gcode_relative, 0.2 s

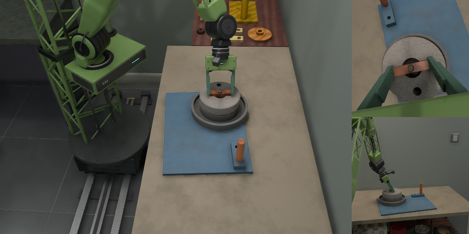R 736 56 113, 29 -38 -88, -79 -61 0, 78. Base. Camera 1260 -788 995, -47 52 -71, 78 63 -5

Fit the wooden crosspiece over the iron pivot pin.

G91 G1 X0.5 Y0.2 Z0.0 A0.0 B0.0 C0.0 S93.2
